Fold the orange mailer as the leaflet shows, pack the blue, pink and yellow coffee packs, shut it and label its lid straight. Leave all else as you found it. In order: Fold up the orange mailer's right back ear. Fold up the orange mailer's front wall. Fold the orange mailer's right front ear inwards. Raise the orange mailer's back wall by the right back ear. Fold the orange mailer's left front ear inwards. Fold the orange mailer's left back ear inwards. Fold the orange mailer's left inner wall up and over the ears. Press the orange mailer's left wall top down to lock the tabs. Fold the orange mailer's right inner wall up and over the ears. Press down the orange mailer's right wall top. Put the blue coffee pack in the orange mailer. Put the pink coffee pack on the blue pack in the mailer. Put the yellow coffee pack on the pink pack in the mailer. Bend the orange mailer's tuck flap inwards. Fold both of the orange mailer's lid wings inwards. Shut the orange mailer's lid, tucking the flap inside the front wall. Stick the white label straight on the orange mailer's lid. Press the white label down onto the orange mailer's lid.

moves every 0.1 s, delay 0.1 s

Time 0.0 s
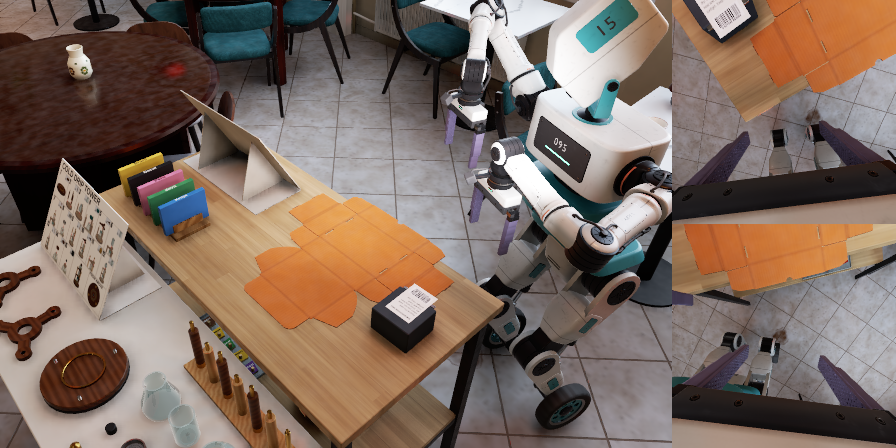C540 R595737608500600500464500593128e616655679 L603754534500600500464500593128e636704469

hold
R500497500 L500497500
R500490500e500491500 L500490500e500491500
R500482500e500482500 L500482500e500482500
R500477500e500478500 L500477500e500477500
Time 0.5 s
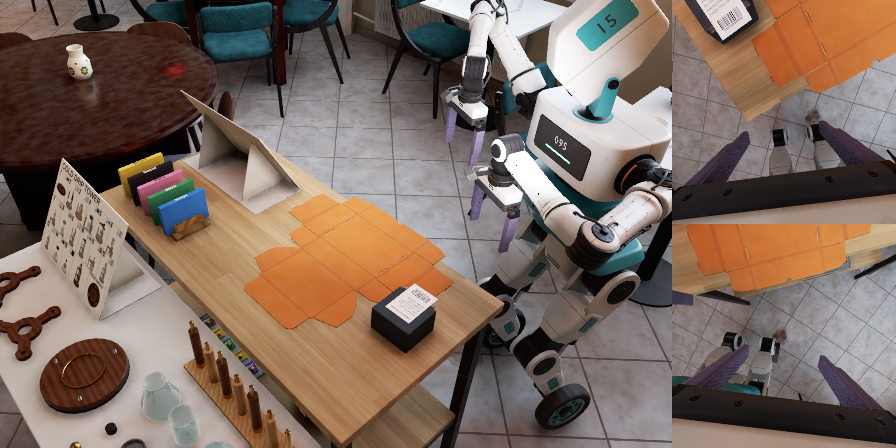C540 R595734608500600500464500593128e616653679 L603750534500600500464500593128e636702469

R500476500e501479500 L500476500e500477500
R500478500e501480500 L500478500e500479500
R500483500e499481500 L500483500e500482500
R500490500e498484499 L500490500e500487499
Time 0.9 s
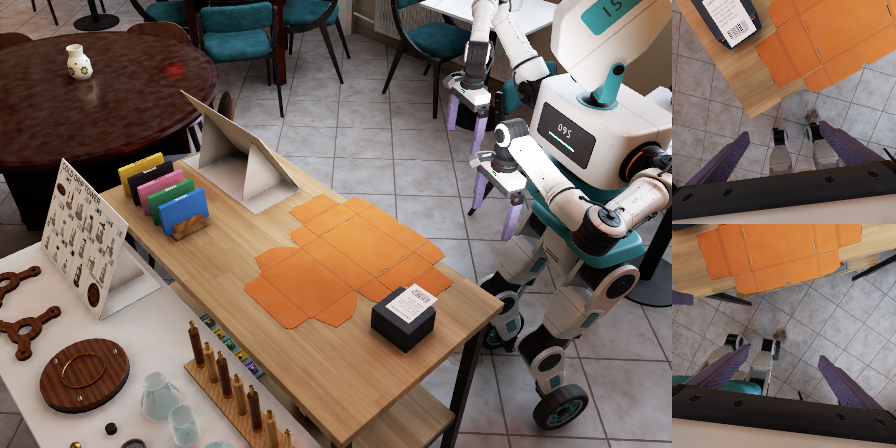C540 R595724608500600500464500593128e616644679 L603740534500600500464500593128e636692469

hold
hold
hold
R500499500
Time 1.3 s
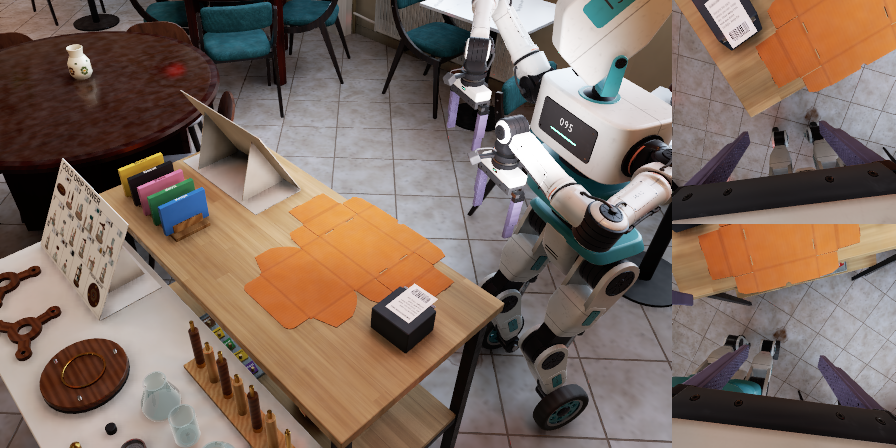C540 R595722608500600500464500593128e616640679 L603739534500600500464500593128e636689469

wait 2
L502500502501500499500
L504501504502499498500
L507502506503499497500e501498499
L510502509504499496500e502495498
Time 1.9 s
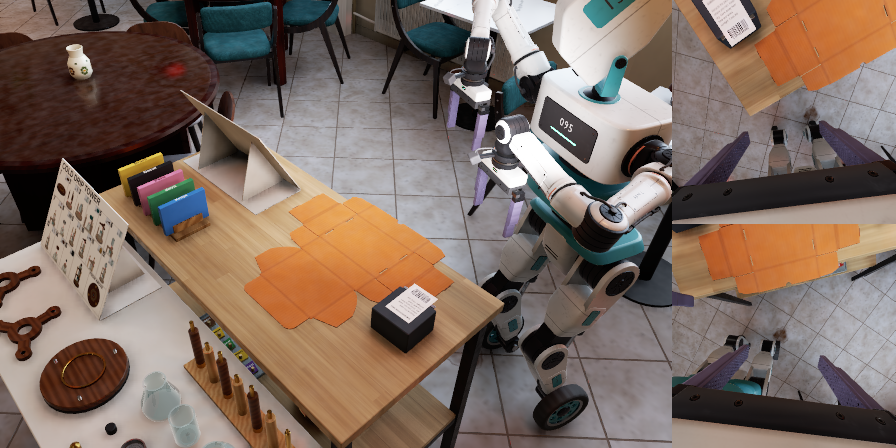C540 R595722608500600500464500593128e616640679 L604739535501600501464499593128e636689469

L513501511506498495500e504496496
L517501514508496493500e505497495
L519500517509495491500e504497496
L521499519510495490500e504494497
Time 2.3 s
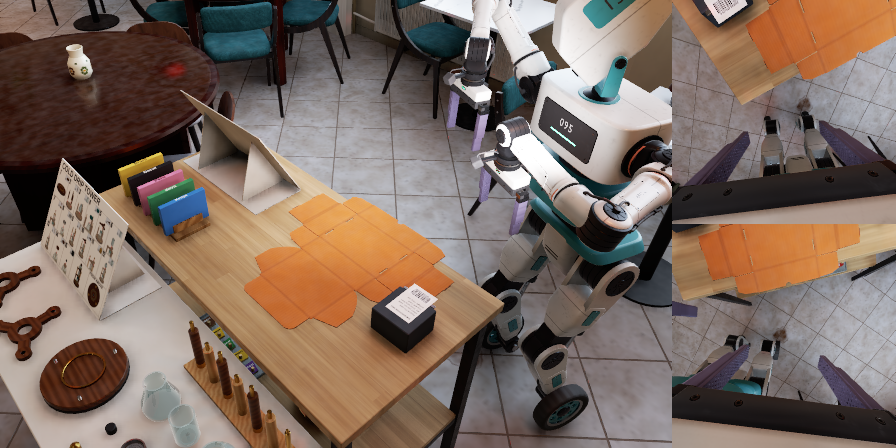C540 R595722608500600500464500593128e616640679 L610740540509599510460494592128e637687467

L524497521511493488500e505495496
L525493524512491487500e506494495
L526490526513490485500e507493494
L525486527513488483500e507494494
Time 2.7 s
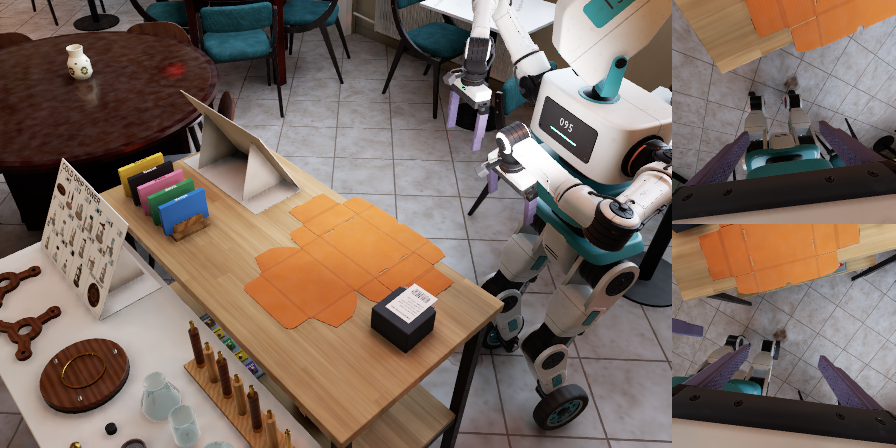C540 R595722608500600500464500593128e616640679 L620738549524593528449488585128e639685465

L523481529514486482500e509495492
L520476531515483480500e509495493
L515471531515481478500e510494492
L508467530514479477500e510493493
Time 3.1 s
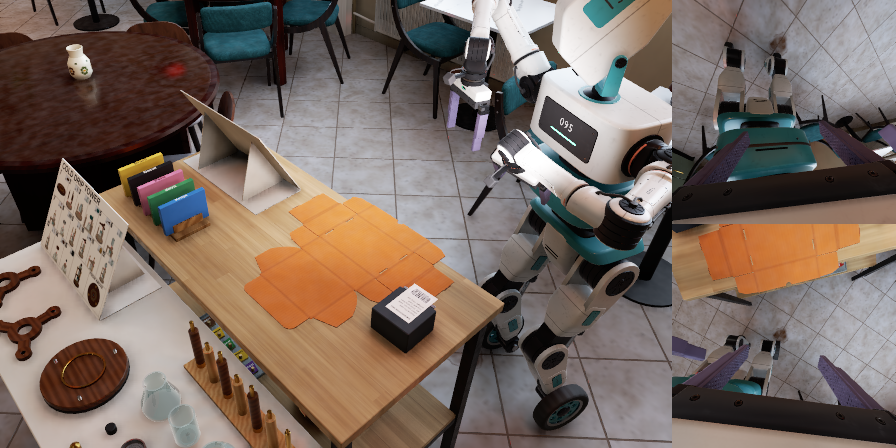C540 R595722608500600500464500593128e616640679 L630730562539576552429489569128e643682462

L500464529514476475500e512492492
L491462527514474473500e513493491
L480461522514472472500e514495490
L469462517513470470500e514497490
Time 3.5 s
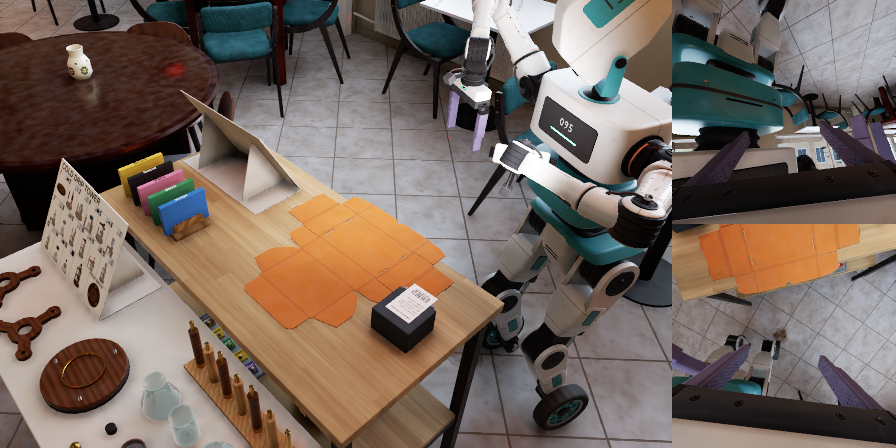C540 R595722608500600500464500593128e616640679 L631715575538547580408509538128e648678459

L459466510512468468500e514494492
L449471502512467467500e515495491
L442477493512466466500e515495492
L436484483511465464500e514496493
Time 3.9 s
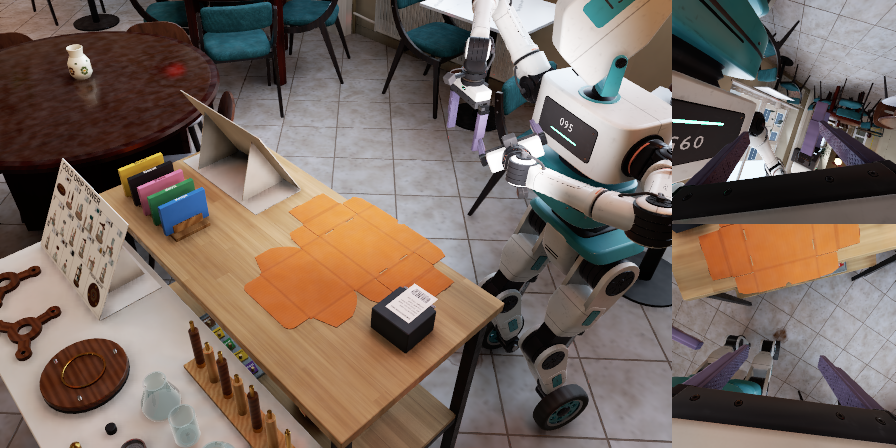C540 R595722608500600500464500593128e616640679 L613700580509519598414550499128e653675456

L432490474512465462500e513495494
L431495466514466461500e511495495
L433501459515466460500e509495497
L438507453516467459500e508496497
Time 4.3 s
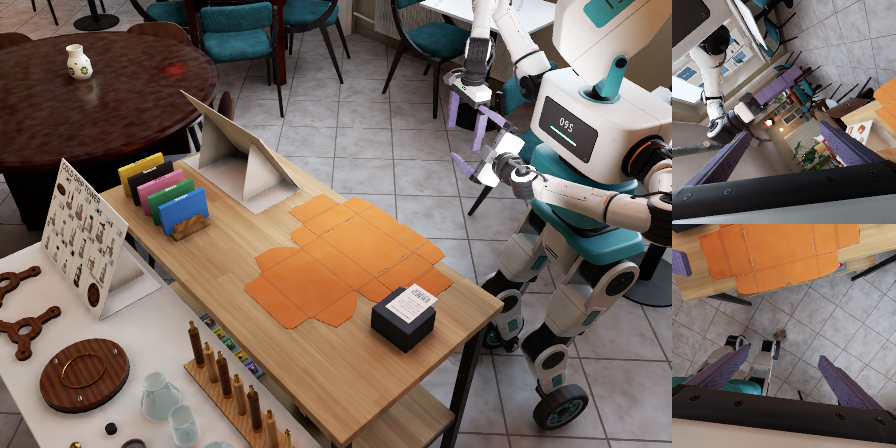C540 R595722608500600500464500593128e616640679 L584695569465509593464591478128e659672453

L445513449518467458500e507496498
L452521445520465456500e506495499
L464527446521464455500
L479529451520465457500
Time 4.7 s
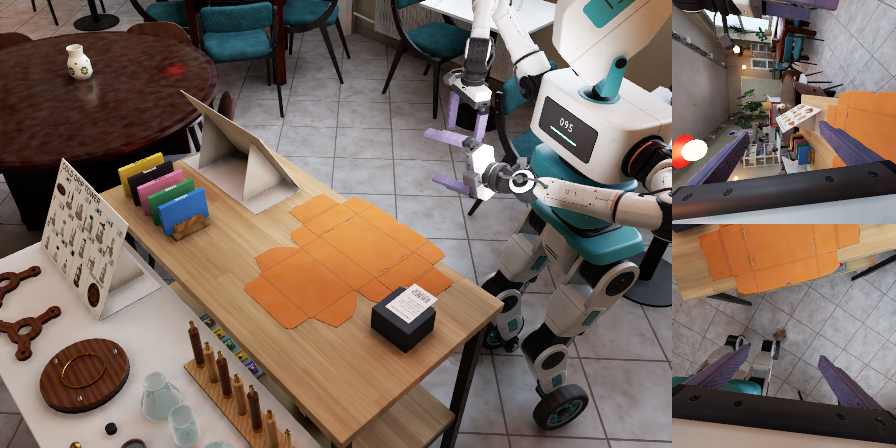C540 R595722608500600500464500593128e616640679 L559701547431522570534594504128e662669453

L492528458518467460500e501496501
L502528464516468464500e500492503
L510526469514469467500e499492503
L518524472513470468500e499493503
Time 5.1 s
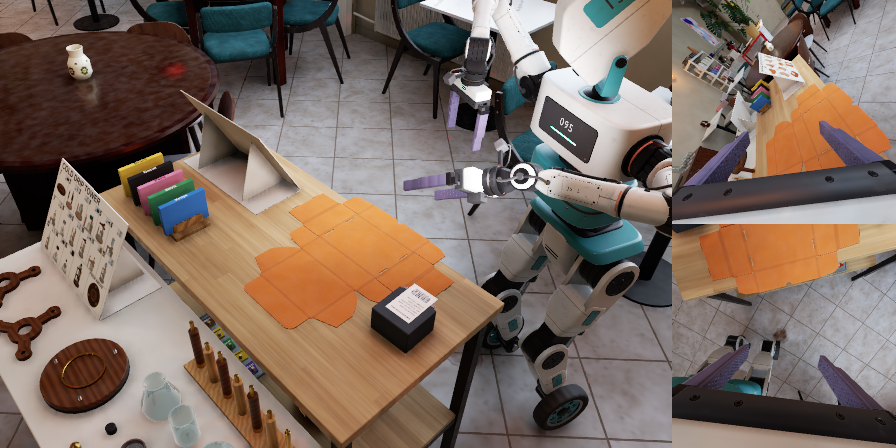C540 R595722608500600500464500593128e616640679 L555715526426555539566546559128e663667453

L525521475512470470500e500493503
L530519478510471472500e500494503
L533516481508472474500e499494503
L535512483506474475500e499494502
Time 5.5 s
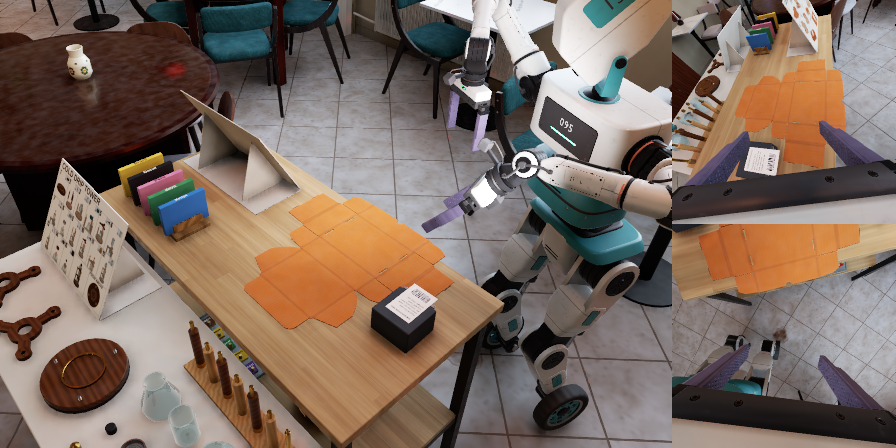C540 R595722608500600500464500593128e616640679 L567724516443580521543507590128e663664454

L537509486505475477500e499495502
L537507488503477479500e500495502
L536504490502479481500e499496503
L535500491501481482500e499496502
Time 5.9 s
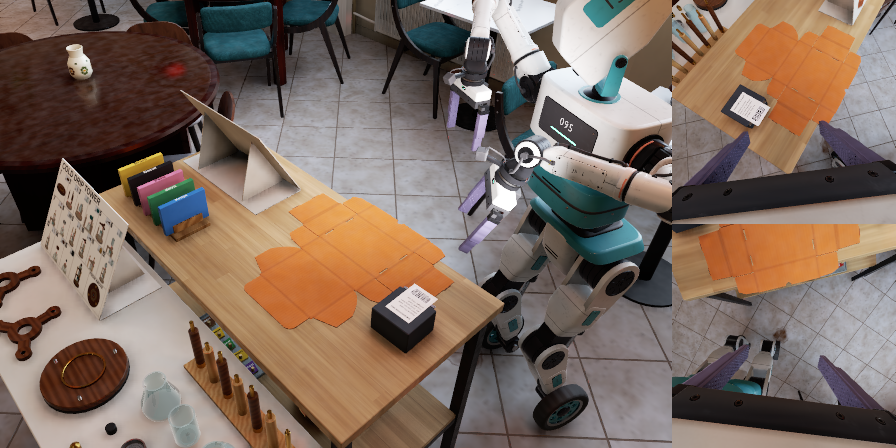C540 R595722608500600500464500593128e616640679 L581728510464593511511492599128e663663455

L532499492499483484500e499496502
L529498493499485486500e499497502
L526497494499488488500e499497502
L522496495498490490500e499497501
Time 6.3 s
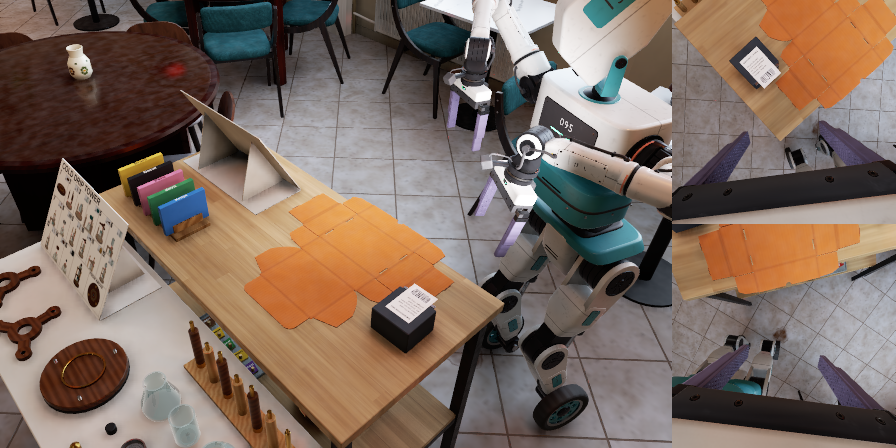C540 R595722608500600500464500593128e616640679 L595727507485599505481493598128e663662455

L519496496498491492500e498498502
L515497497498493493500e499499501
L511497498499495495500
L507498499499497497500
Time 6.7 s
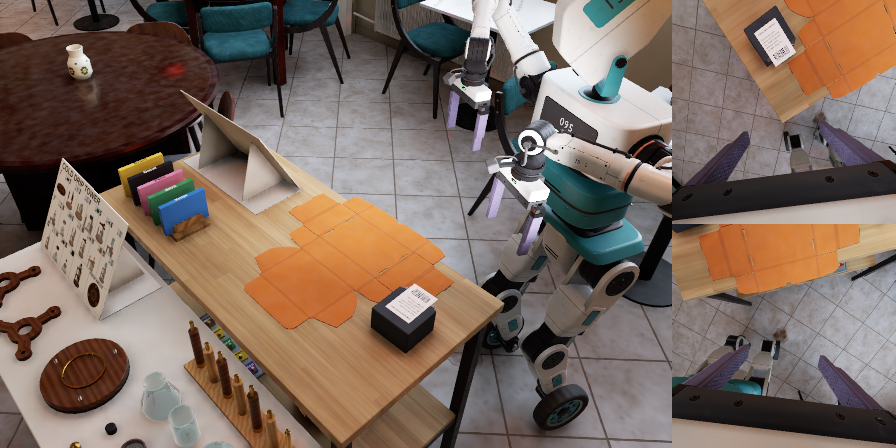C540 R595722608500600500464500593128e616640679 L604726505497600501467498595128e663661456

hold
L501500500500500499500
hold
hold
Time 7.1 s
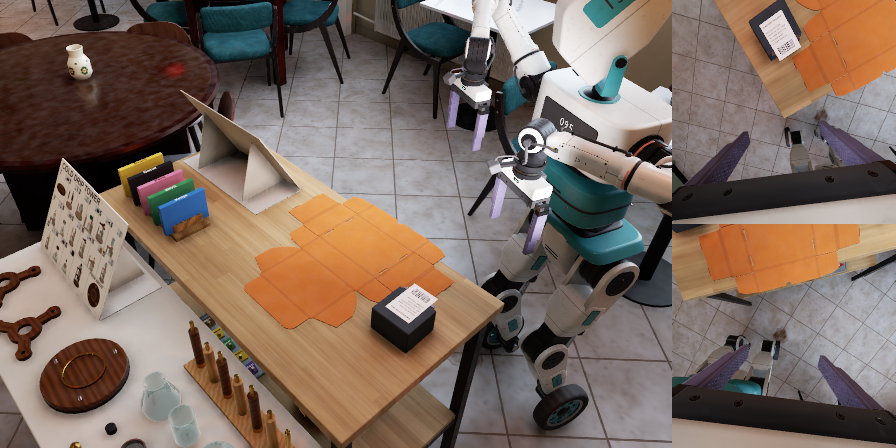C540 R595722608500600500464500593128e616640679 L606725504500600500465500594128e663660456

hold
R501500499499502499500
R502500497497505498500
R503499495495508497500
R504498493493511495500e505504508
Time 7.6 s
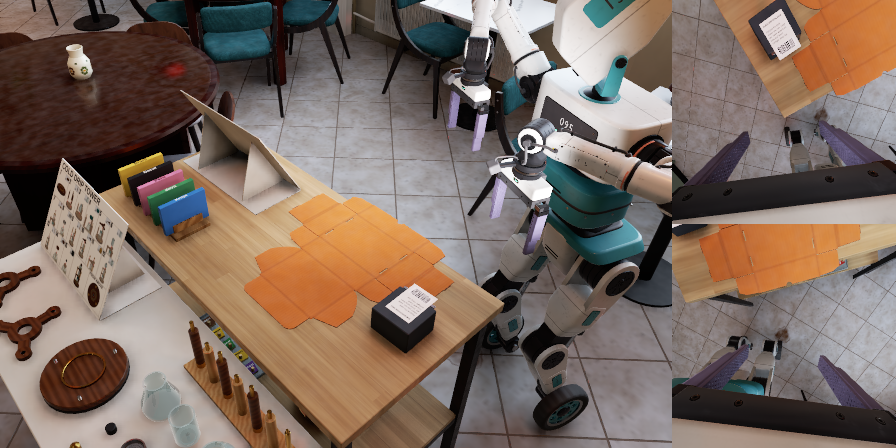C540 R595722608501600498468502595128e616640680 L606725504500600500465500594128e663660456

R504497490490514494500e507505510
R505495487488517492500e507509513
R505493485487520490500e507511515
R504489482485523488500e508513516
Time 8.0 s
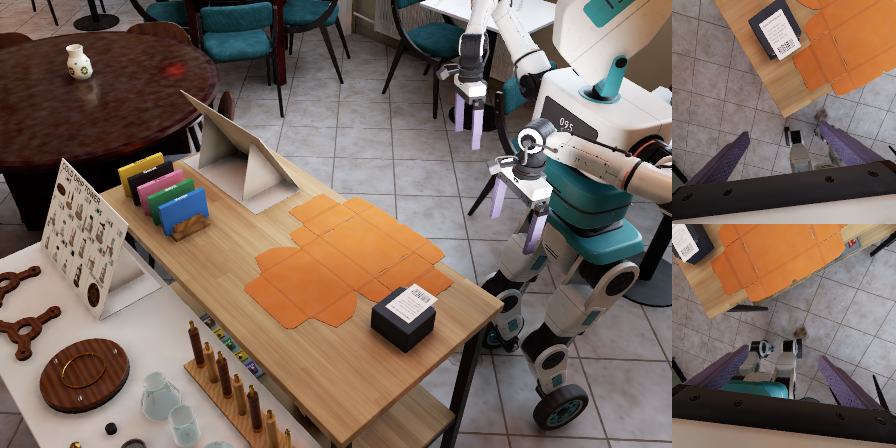C540 R597721604509598483489518598128e619643684 L606725504500600500465500594128e663660456

R502485478483526485500e508516518
R500481476481528482500e508519518
R496476475480529479500e508522519
R492470475478530476500e507525519
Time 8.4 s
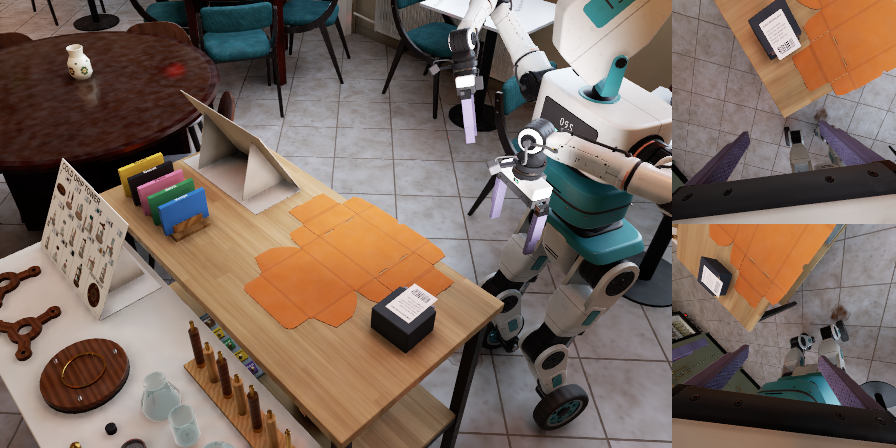C540 R598713593518584449539542582128e623652694 L606725504500600500465500594128e663660456

R488465475477531472500e506528519
R482461478476531468500e504531517
R476457481475529464500e501534515
R471455486473527460500e500536513
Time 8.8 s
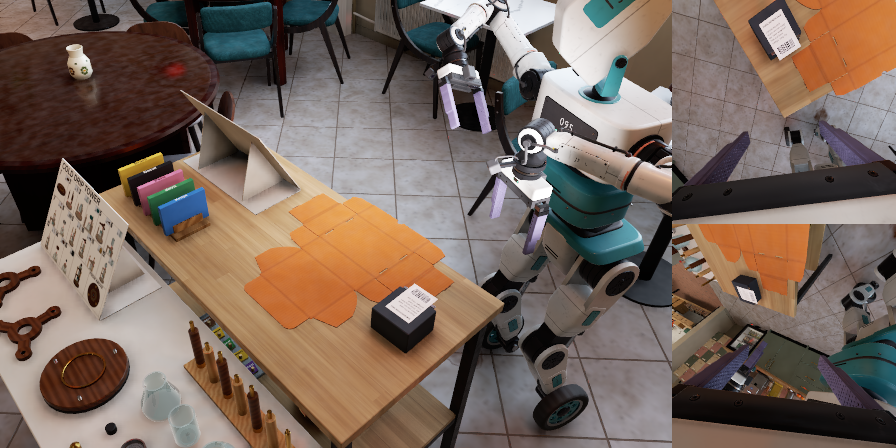C540 R593699584517556419583537543128e625662700 L606725504500600500465500594128e663660456

R465457491473525456500e497539511
R459460495473522452500e492541507
R455467498473519448500e490540503
R452476500474515444500e486539499
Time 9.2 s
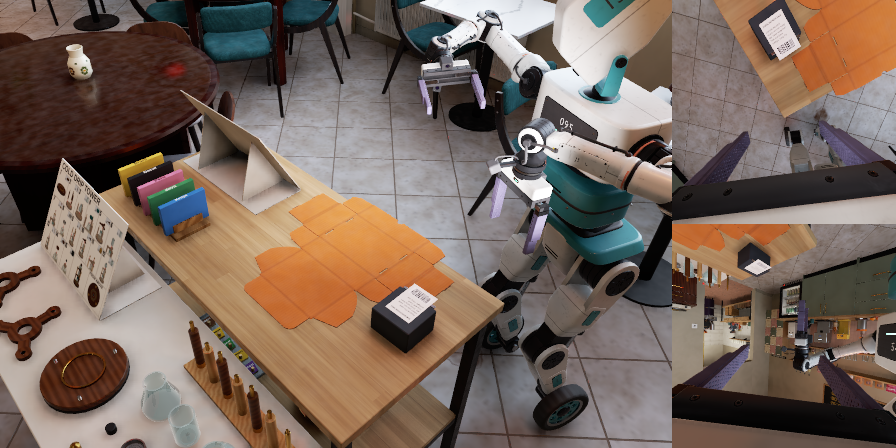C540 R578680579503510401598481501128e623678704 L606725504500600500465500594128e663660456

R451486499474510442500e483539495
R452497494475506440500e479537491
R455508487478502438500e476532486
R463513479480498439500e474525483
